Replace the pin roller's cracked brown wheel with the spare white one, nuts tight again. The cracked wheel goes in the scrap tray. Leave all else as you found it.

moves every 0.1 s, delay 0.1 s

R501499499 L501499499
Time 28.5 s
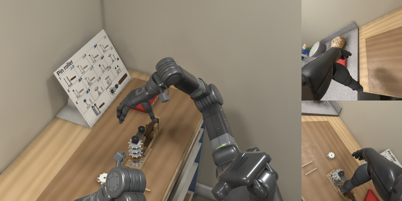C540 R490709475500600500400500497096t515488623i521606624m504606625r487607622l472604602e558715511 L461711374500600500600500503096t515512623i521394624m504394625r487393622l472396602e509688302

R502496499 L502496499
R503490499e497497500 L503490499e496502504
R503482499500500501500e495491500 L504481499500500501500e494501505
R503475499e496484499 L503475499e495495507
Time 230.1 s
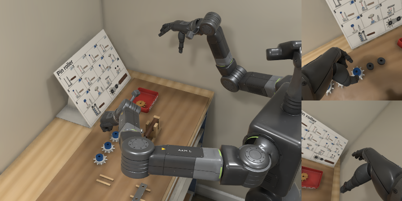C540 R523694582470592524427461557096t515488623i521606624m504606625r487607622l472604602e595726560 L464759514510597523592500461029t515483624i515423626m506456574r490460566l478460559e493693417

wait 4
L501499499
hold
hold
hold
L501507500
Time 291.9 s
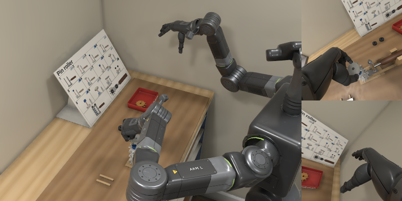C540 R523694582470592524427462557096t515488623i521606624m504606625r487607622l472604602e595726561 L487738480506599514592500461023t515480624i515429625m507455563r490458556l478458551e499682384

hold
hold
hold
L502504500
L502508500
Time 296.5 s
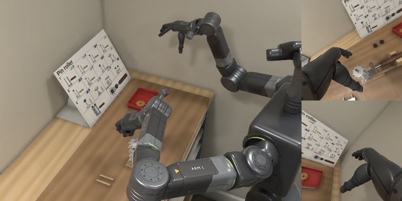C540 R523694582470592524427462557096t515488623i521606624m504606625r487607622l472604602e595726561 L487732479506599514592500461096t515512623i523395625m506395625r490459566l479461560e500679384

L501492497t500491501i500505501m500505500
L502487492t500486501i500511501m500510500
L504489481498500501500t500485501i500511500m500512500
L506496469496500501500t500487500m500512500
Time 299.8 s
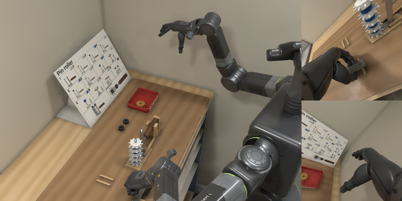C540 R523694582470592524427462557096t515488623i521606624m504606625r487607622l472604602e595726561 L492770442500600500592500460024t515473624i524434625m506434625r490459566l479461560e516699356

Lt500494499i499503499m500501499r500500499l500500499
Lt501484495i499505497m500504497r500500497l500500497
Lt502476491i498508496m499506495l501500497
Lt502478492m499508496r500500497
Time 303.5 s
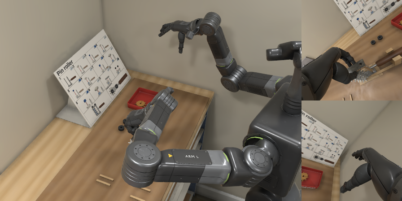C540 R523694582470592524427462557096t515488623i521606624m504606625r487607622l472604602e595726561 L490737486500600500592500462021t515471624i523436625m506436625r490457556l478458551e496680399

hold
L501497499
L501495499
L501496499500499500500
L501498498500498500500
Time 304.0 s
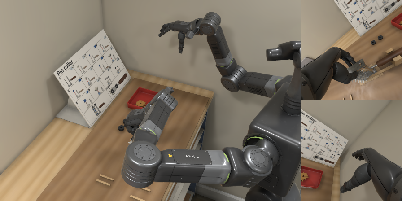C540 R523694583470592524427462557096t515488623i521606624m504606625r487607622l472604602e595726561 L490736486500600500592500462021t515471624i523436625m506436625r490457556l478458551e496679399

hold
hold
L500499500
L500499501500502500500
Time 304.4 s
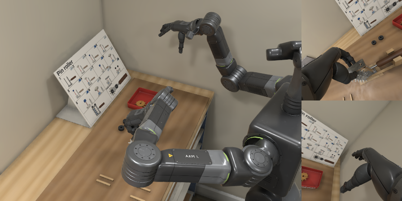C540 R523694583470592524427462557096t515488623i521606624m504606625r487607622l472604602e595726561 L490736486500600500593500463021t515471624i524436625m506436625r490457556l478458551e496679399

L501499502500504500500
L503499502500504500500
L503499501500503500500
hold
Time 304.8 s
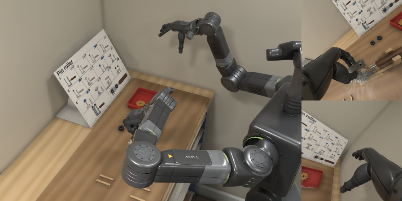C540 R523694582470592524427462557096t515488623i521606624m504606625r487607622l472604602e595726561 L490737487500600500591500459021t515471624i523436625m506436625r490457556l478458551e496680399

L502498499500499501500
L503498497500497501500
L503498498500496500500
L502499499
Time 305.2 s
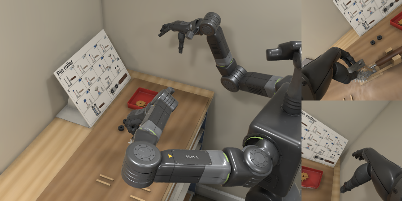C540 R523694582470592524427462557096t515488623i521606624m504606625r487607622l472604602e595726561 L491737486499600500592500461021t515471624i523436625m506436625r490457556l478458551e496680399

L500500500
L499501500500501500500
hold
hold
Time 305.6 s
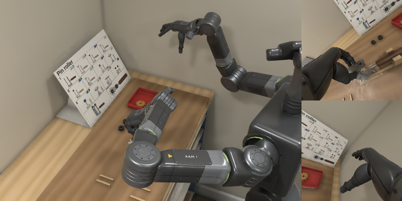C540 R523694582470592524427462557096t515488623i521606624m504606625r487607622l472604602e595726561 L490737486500600500592500461021t515471624i523436625m506436625r490457556l478458551e496680399

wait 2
L501500500
L501502500
L501504500
L501505500
L501503500
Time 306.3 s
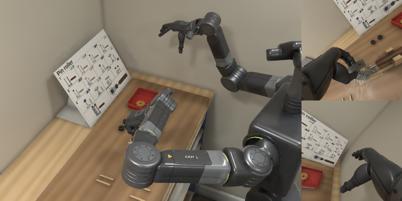C540 R523694582470592524427462557096t515488623i521606624m504606625r487607622l472604602e595726561 L490738486500600500592500461021t515471624i523436625m506436625r490457556l478458551e495681399

L501501500
L501500499
L501500498
L502499498
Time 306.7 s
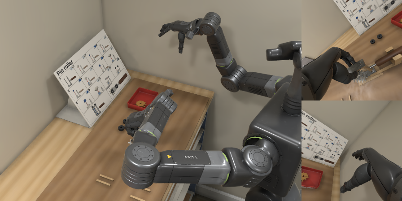C540 R523694582470592524427462557096t515488623i521606624m504606625r487607622l472604602e595726561 L490740486500600500592500461021t515471624i523436625m506436625r490457556l478458551e495681400

L503499499
L502499500
L501499501
L500499501
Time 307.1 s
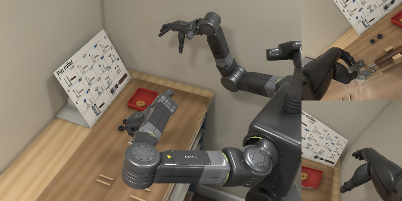C540 R523694583470592524427462557096t515488623i521606624m504606625r487607622l472604602e595726561 L490740486500600500592500461021t515471624i523436625m506436625r490457556l478458551e495681400

L500499500
L501501499
L501502499
hold
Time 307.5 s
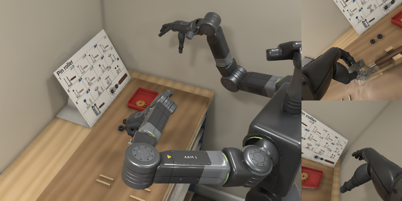C540 R523694582470592524427462557096t515488623i521606624m504606625r487607622l472604602e595726561 L490740486500600500592500461021t515471624i523436625m506436625r490457556l478458551e495682400

hold
hold
L501499500t502489497i499507498m500506498
Lt499500500i500501500m500501500
Lt500501500i500499500m500499500
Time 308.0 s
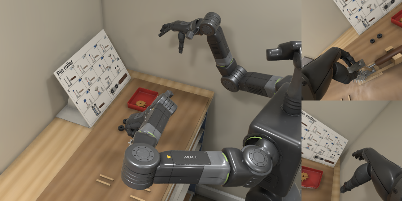C540 R523694582470592524427462557096t515488623i521606624m504606625r487607622l472604602e595726561 L490741486500600500592500461021t515472624i523436625m506436625r490457556l478458551e495682400

Lt500501500i500498500m500498500
L502499499t500501500i500497500m500497500
Lt500502500i500497500m500497500
Lt500507500i500492500m500493500r500500503l500501503
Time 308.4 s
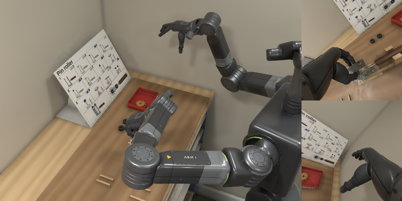C540 R523694582470592524427462557096t515488623i521606624m504606625r487607622l472604602e595726561 L490741486500600500592500461026t515474624i524433625m506433625r490457556l478458551e495682400

L501499500m500493500r500501503
Lr500502507l501502506
Lr500501504l500501503
Ll500500503
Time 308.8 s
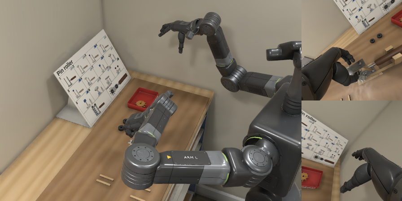C540 R523694582470592524427462557096t515488623i521606624m504606625r487607622l472604602e595726561 L490741486500600500592500461040t515480624i524426625m506426625r490459561l478460555e495682400

Lr500500502l500500502
hold
Lr500500502
L501493500r500500502l501500501e501495500
L501484500500498500500r500500502e502489501
L501474501500496500500
